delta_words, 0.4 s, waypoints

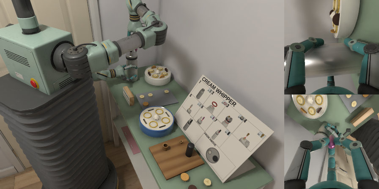R -33 504 1127, 2 100 6, -80 5 -60, 12, tips 0 -14 146, 12 7 146, -12 7 145. L -49 725 1192, 87 10 48, 17 86 -49, 77, tips 0 42 145, 30 -12 144, -55 -36 146. Base. Camera 813, 1 62 78, 100 -1 0

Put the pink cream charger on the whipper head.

R left 34 down 8 away 60 tipnear 3 ccw 3 tipleft 1 close 12t500509496i488494494m512494494 L right 0 ccw 1 close 14t499487497i472497491m546529492 B500500500
